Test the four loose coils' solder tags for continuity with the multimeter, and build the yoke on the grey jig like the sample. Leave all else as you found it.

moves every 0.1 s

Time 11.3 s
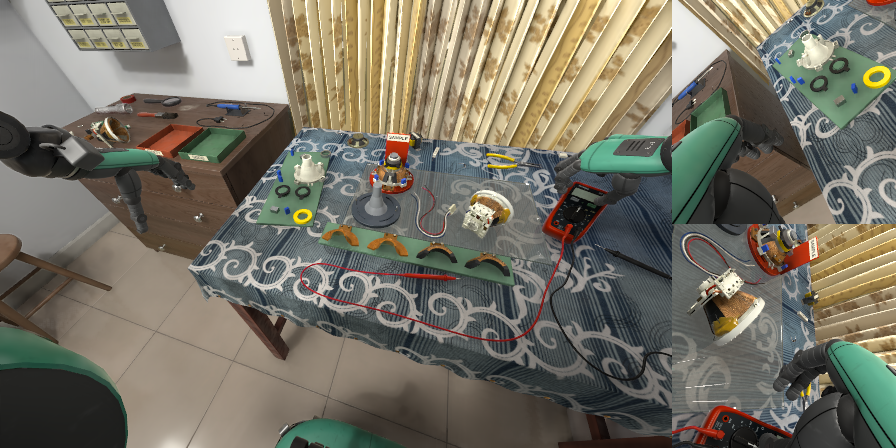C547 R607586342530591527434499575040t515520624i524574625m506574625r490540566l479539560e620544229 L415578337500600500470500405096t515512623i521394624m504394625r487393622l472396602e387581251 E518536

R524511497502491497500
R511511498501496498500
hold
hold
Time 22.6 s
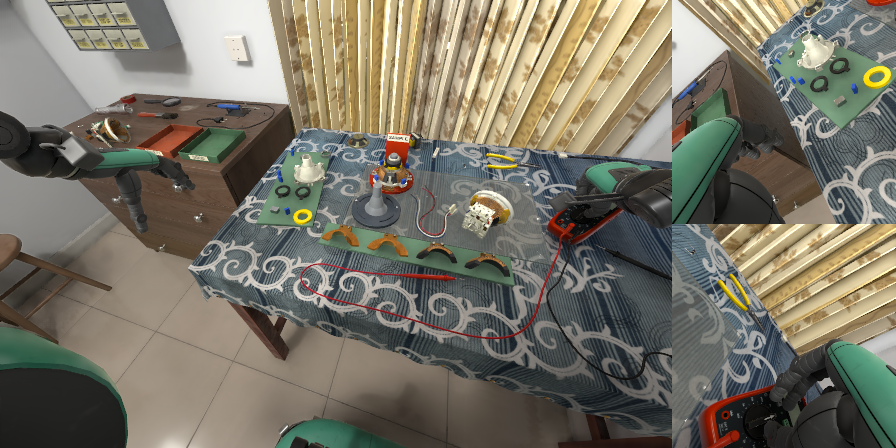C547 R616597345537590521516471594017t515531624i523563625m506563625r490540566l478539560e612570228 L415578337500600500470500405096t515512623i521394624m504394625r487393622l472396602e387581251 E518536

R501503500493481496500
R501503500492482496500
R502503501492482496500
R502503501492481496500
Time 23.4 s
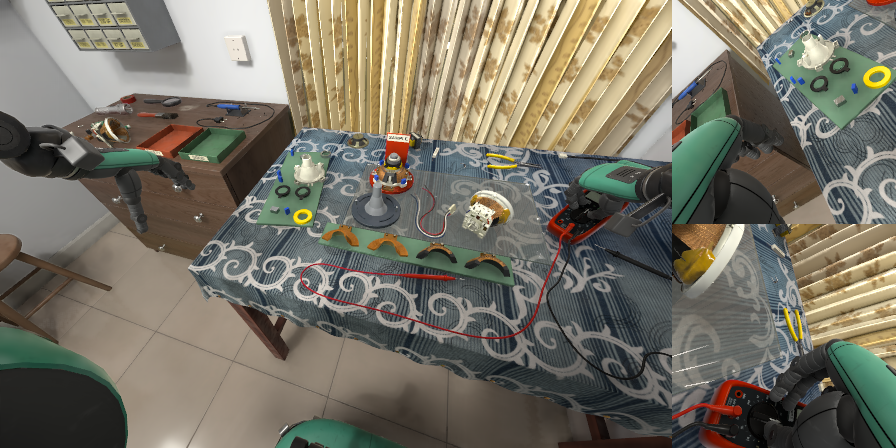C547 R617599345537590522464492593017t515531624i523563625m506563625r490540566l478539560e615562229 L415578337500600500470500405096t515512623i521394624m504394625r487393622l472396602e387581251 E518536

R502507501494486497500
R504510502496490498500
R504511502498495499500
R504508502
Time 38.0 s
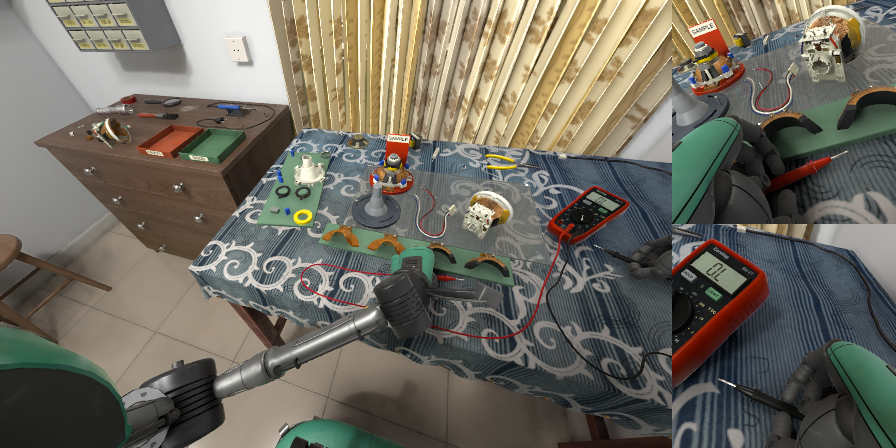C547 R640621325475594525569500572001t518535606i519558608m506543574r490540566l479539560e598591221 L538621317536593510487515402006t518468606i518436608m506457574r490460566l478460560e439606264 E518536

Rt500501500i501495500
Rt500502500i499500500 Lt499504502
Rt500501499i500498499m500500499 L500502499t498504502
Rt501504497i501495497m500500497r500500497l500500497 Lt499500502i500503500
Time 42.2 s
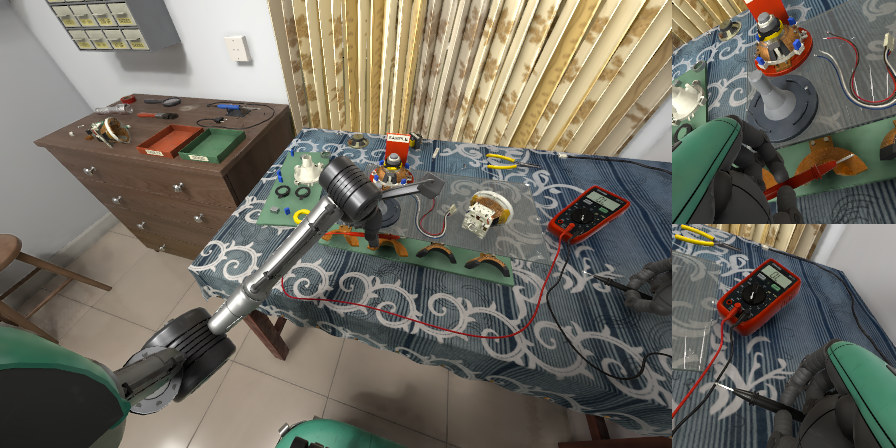C547 R610607301487596524568491573000t517536606i519554608m506545563r490543556l478542551e591596195 L508603334512599488498488401000t519464606i519445608m506456563r490457556l478458551e439599279 E518536

R445496477499499493500t501509495i502491494m500500499 L456494528490495511500t500491496i501508495
R442497485499499492500 L455495528490495511500
R440498493499499491500i502491495 L455497529490494510500t501491496i502509495
R439499502499499490500e491508511 L456500529490494510500i502508495e481478522
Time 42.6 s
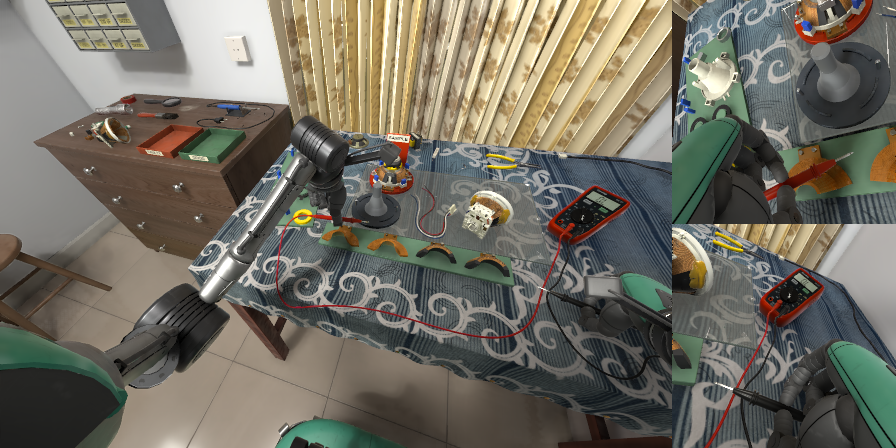C547 R588606296499597524566483573000t517537606i520554608m506545562r490543556l478542551e583598188 L490601345500597475508475404000t519464606i520445608m506456563r490457556l478458551e436593287 E518536

R440499509499499490500 L458503528491495510500i502509495e473473524
R441500512499499490500 L467510522492496508500t500492496e478478517
R441500514499499490500 L479517515494497505500t500493496i499508495
R441499514499498490500 L492519507497498503500t501494497i498507496
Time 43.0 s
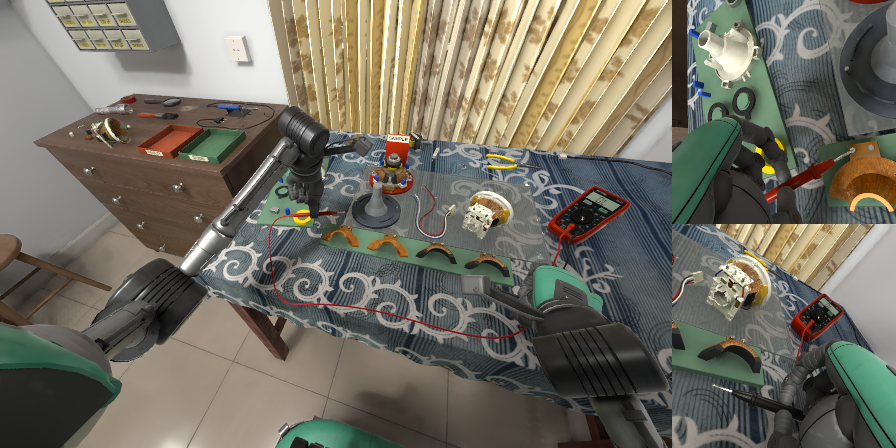C547 R565606300513597523562474574000t517536606i520554608m506545562r490543556l478542551e578603199 L478606352492593464516466407000t518465607i520446608m506456563r490457556l478458551e429586293 E518536

R442498515500498490500 L499517502t501495497i498504497
R444495516500498490500 L502511499
R447489518500499490500 L501505499i500504498
R457480523499499491500e470501550
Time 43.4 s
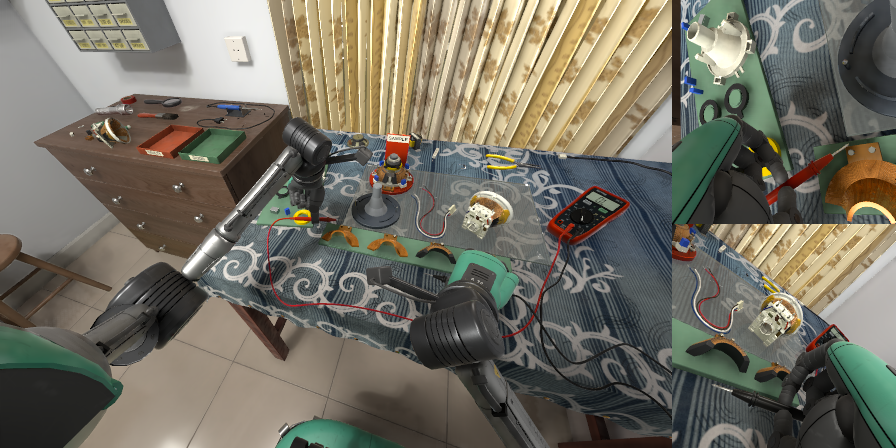C547 R544603307526594523557466575000t517536606i520554608m506545562r490543556l478542551e565607216 L478610352491593464516466407000t519465607i519446608m506456563r490457556l478458551e428587292 E518536

R468475530499499492500
R475480538500499493500
R475490542500499494500t502507497i500493497
R474501543500499495500t502506497i500494497e480487537
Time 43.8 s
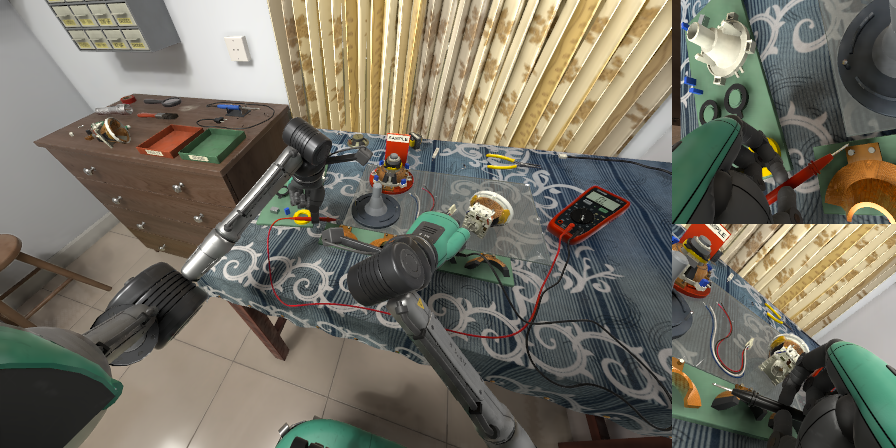C547 R533596322535591522553461576000t518536606i520554608m506545562r490543556l478542551e555604235 L478610352491593464516466407000t519465607i519445608m506456563r490457556l478458551e428587292 E518536

R474508542500499495500i500493496e491483538
R474512536t502508496e499481536
R475512529501499498500i501492495e500480533
R473511522t501510495i501491494e497480529
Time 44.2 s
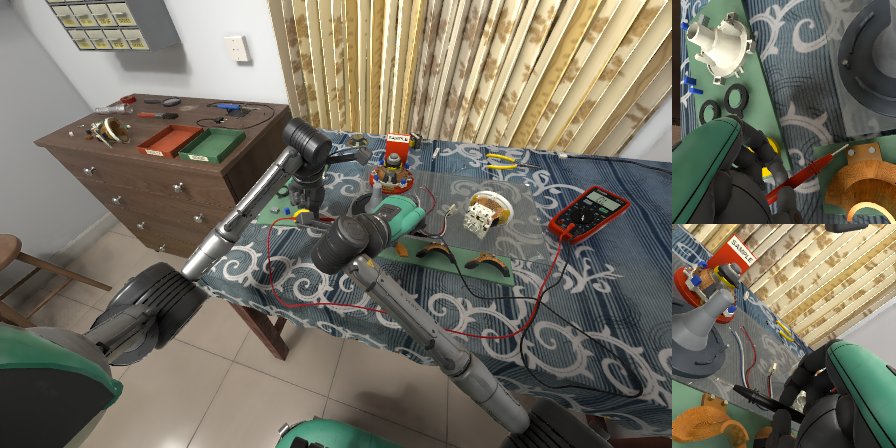C547 R523600335540589523550458576000t518536606i519554608m506545562r490543556l478542551e551597249 L478610352491593464516466407000t519465607i519445608m506456563r490457556l478458551e428587292 E518536

R472509520e494480527
R471508518i502491495e490479526
R473509517e489479523
R481511512e493483517
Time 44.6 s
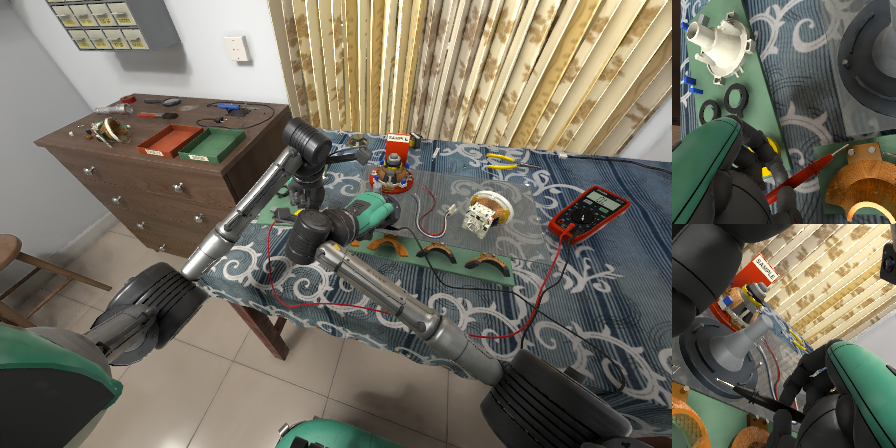C547 R511604342540589523550458576000t518537606i520554608m506545562r490543556l478542551e548589260 L478610352491593464516466407000t519465607i519445608m506456563r490457556l478458551e428587292 E518536

R490512507e499489510
R497509502e502495505
R500503500500500501500t501506497i500493496
Rt501504498i500496497
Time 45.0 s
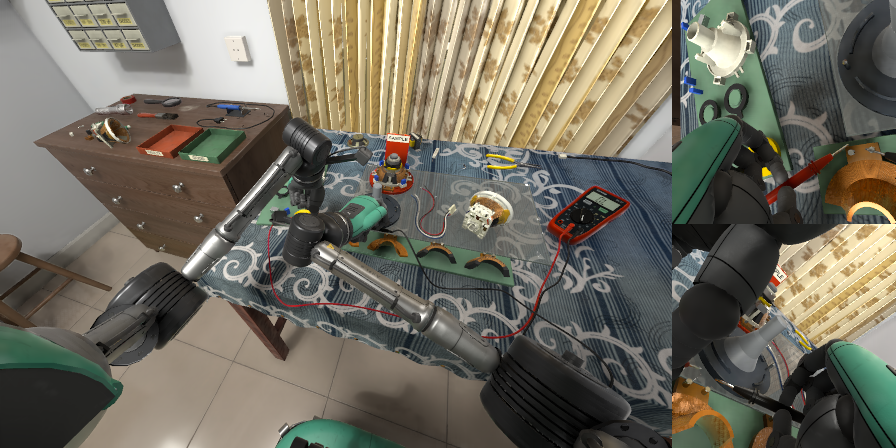C547 R510607343539589523550459576000t518536606i519554608m506545562r490543556l478542551e547586263 L478610352491593464516466407000t519465607i519445608m506456563r490457556l478458551e428587292 E518536

Rm500500501
Ri501496498
R500500500
R500501500 L500500499
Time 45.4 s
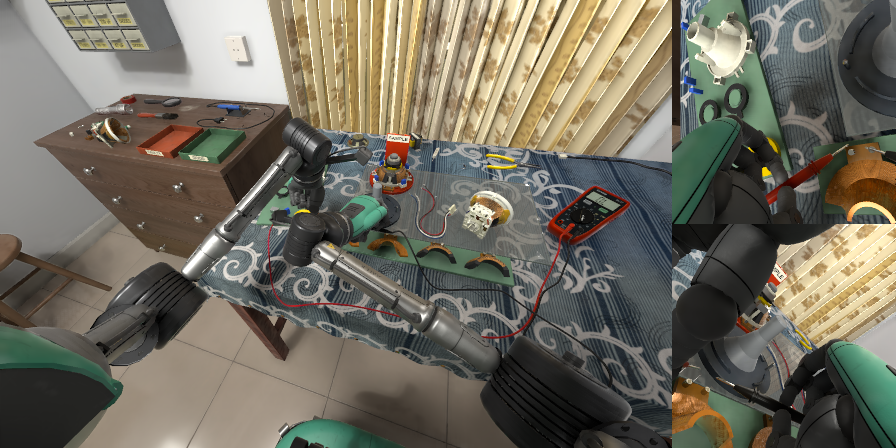C547 R510607344539589523550459576000t518536606i519555608m506545563r490543556l478542551e547586263 L478610352491593464516466407000t519465607i519445608m506456563r490457556l478458551e428587292 E518536

R501503501 L500501496
R502505502e504497503 L499503493
R502506503e505495505 L499503492
R502505502e505495505 L499503493
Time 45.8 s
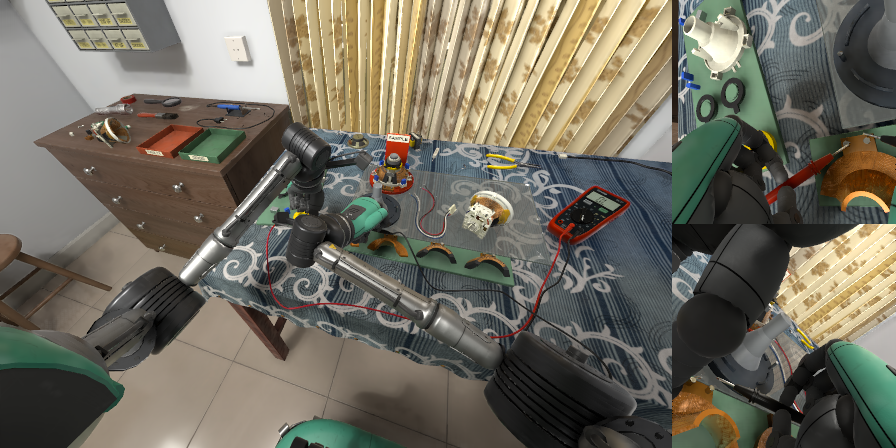C547 R510609344539589523550459576000t518536606i519555608m506545563r490543556l478542551e548585264 L478611350491593465516466407000t519465607i519445608m506456563r490457556l478458551e427588291 E518536

hold
R501500500
hold
hold
hold
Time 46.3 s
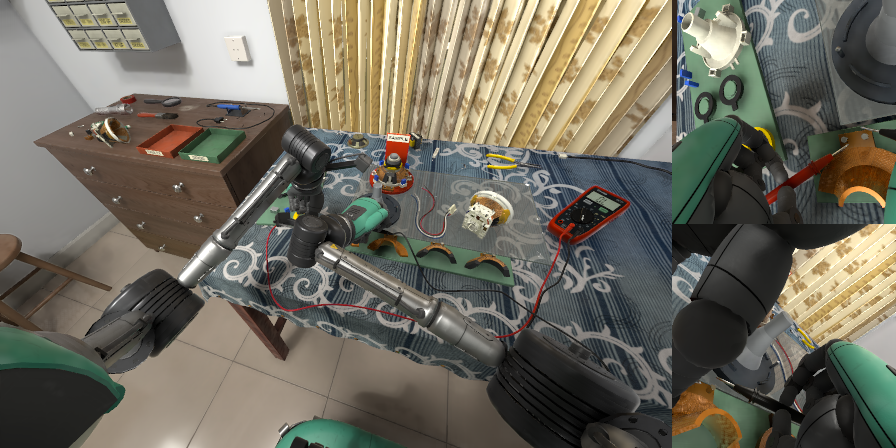C547 R511610344539589523550459576000t518536606i519555608m506545563r490543556l478542551e549584264 L478611349491593464516466407000t519464607i519445608m506456563r490457556l478458551e427588290 E518536

R500502500 L501502500
R500505499e502498502 L502504501
R499506498e503496503 L501505502
R498504498e503496504 L500504503
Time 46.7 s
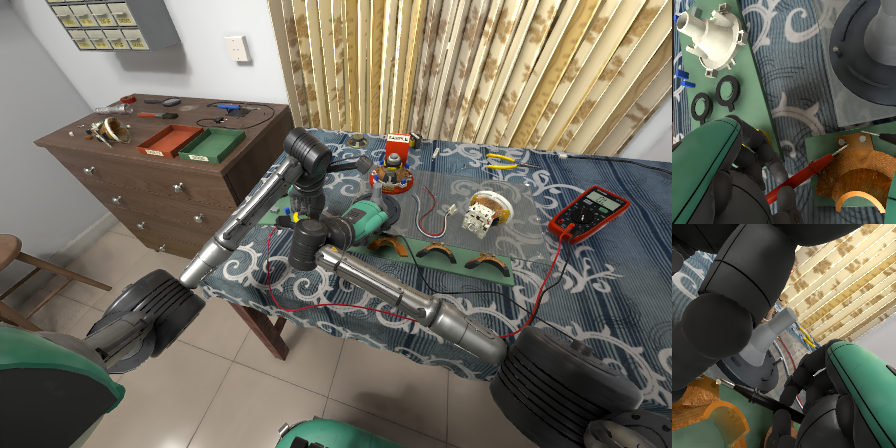C547 R511611344539589523550459576000t518536606i519555608m506545563r490543556l478542551e550584265 L478613350491593464516466407000t519464607i519445608m506456563r490457556l478458551e427588290 E518536

R497501497e501496503 L499502504
R496500496e501497503 L499501504
Re501497502 L500499503
L500500501
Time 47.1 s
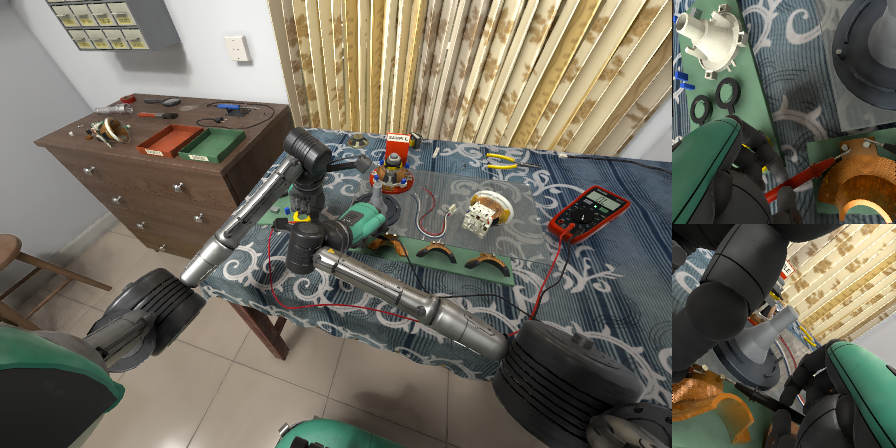C547 R510612343539589523550459576000t519536606i519555608m506545563r490543556l478542551e550582266 L478613351491593464516466407000t519464606i519445608m506456563r490457556l478458551e428588290 E518536

hold
hold
hold
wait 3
R500500499
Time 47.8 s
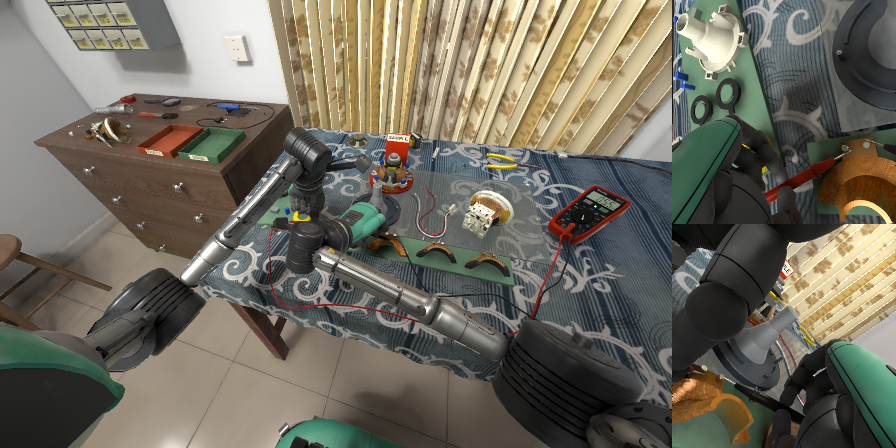C547 R510612343539589523550459576000t519536606i519555608m506545563r490543556l478542551e550582266 L478613351491593464516466407000t519464606i519445608m506456563r490457556l478458551e428588290 E518536

hold
hold
Lt500496498i501505497m500500501l500500501
hold
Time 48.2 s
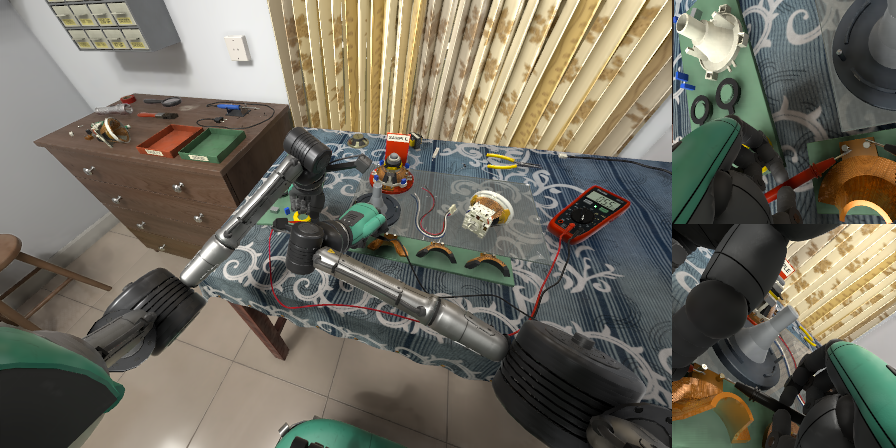C547 R510612343539589523550459576000t519536606i519555608m506545563r490543556l478542551e550582266 L478613351491593464516466407000t518464606i519445608m506456563r490457556l478458551e428588290 E518536

hold
R502497502t500504499i501495497r500500501 L500497497
R504493503e505492505 L500493494
R504486503e507488509 L500485495
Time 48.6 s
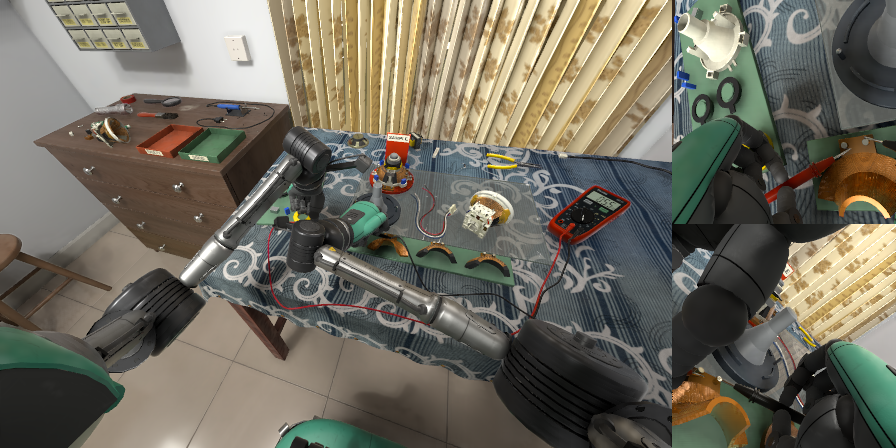C547 R510611343539589523550459576000t519536607i519555608m506545563r490543556l478542551e551581266 L478613351491593464516466407000t518464606i519445608m506456564r490457556l478458552e427588290 E518536

R503481501e505491506 L501479498
R507481498500501499500 L506477499499501501500e497484515
R514483495500501498500 L512479498498502502500e493473522
R524491491500502496500 L524487495497503505500e499467527
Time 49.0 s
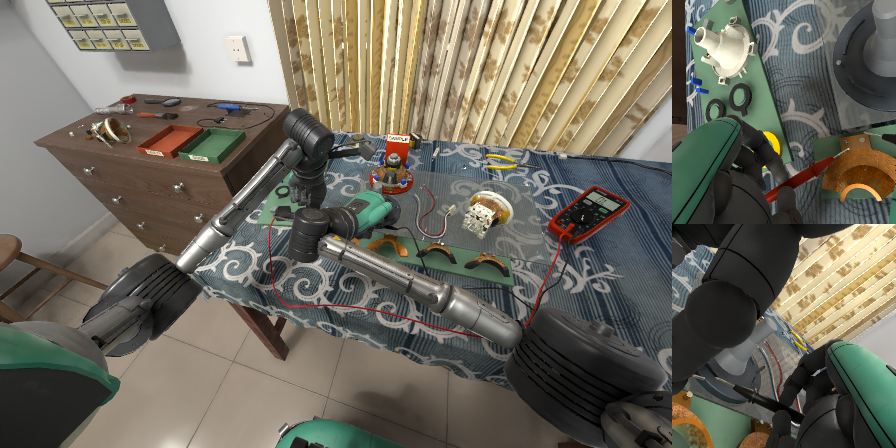C547 R513604343540589523550458576000t518536607i519555608m506545563r490543557l478542551e554579268 L480604349490593464516465407000t518465606i519445608m506456564r490457556l478458552e426582296 E518536

R533497487500502495500 L536494492497504506500t500494498i501506496m500500499l501500499e512468527
R538500485500502494500 L544499490496505508500t500495498e524469526
R539501486500503494500 L544500490496505508500m500499499e531471523
R535502487500503494500t500506497i500494497r500500499 L541501491496505507500t501493497i502507496e534476517
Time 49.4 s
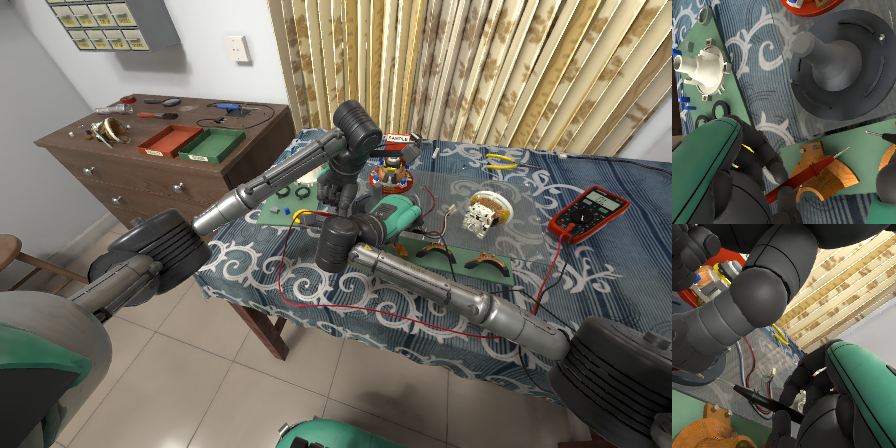C547 R525603339546586522549455575000t518536607i519555608m506545563r490543557l478542551e566580265 L492603346479589460514463408000t519465607i519446608m506456563r490457556l479458551e434570306 E518536

R529505489500502495500t500505497i500495497 L535504492497504506500t501492496i502508495e532483511
R518509493500501496500 L523509494t500493497i501507496e520489506
R508513497 L511513497500501502500t500496498i500505497e507493503
R501510499 L502510499t500495498e500497501
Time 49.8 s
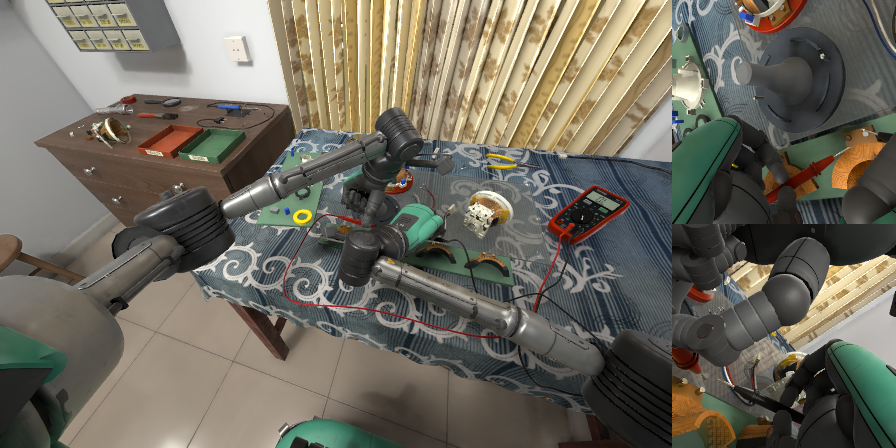C547 R536606335552583521548451573000t518536606i519554608m506545563r490543556l478542551e572581262 L504607344470586458513460409000t519465607i519446608m506455563r490457556l479458551e443564309 E518536

hold
L499500500m500500501
Ll500500501
hold
R500500501 L500501500
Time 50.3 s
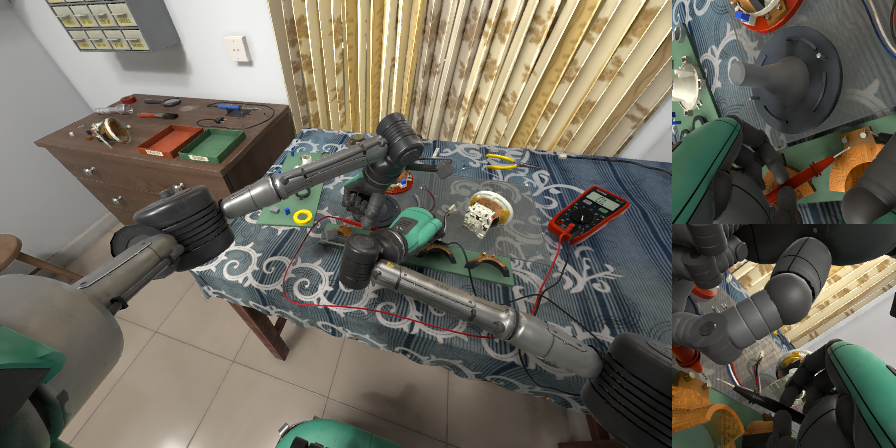C547 R536608335552583521548451573000t518536606i519554608m506545563r490543556l478542551e572581262 L504608344470586459513461409000t519465607i519446608m506455563r490457556l478458551e443564309 E518536

R499502503 L499504501e498498501
R498504503 L499507501e497496502
R498505501 L499507502e497495502
R499504499 L499505502e498496501
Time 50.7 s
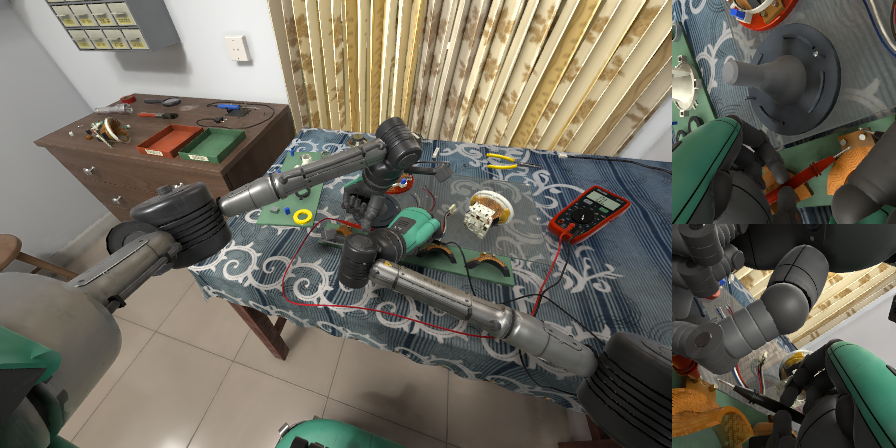C547 R535609336552583521548451573000t518536606i519554608m506545563r490543556l478542551e571582262 L504610344470586458513460409000t519465607i519446608m506455563r490457556l478458552e442563310 E518536

R498502498 L500503503
R497501497 L500502503
R496500497 L500501504
R497500497 L500500504
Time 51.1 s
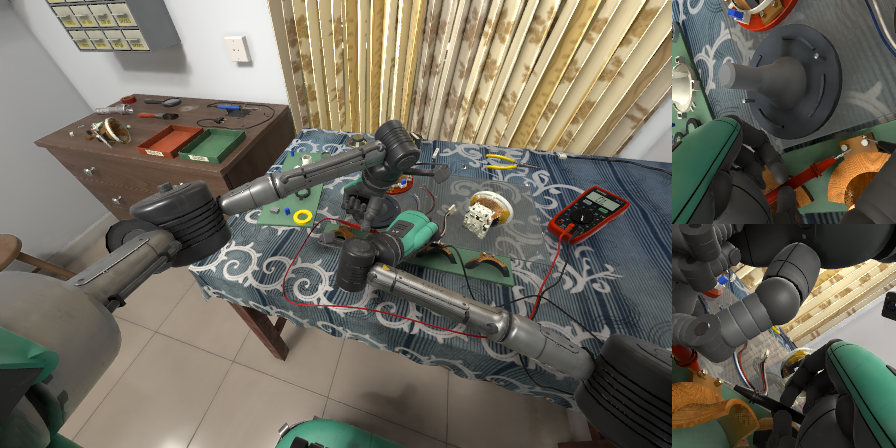C547 R535610335552583521548451573000t518536606i519554608m506545563r490543556l478542551e571582262 L504611345470586458513460409000t518465607i519446608m506455563r490457556l478458552e443563310 E518536

hold
hold
L500499500
hold
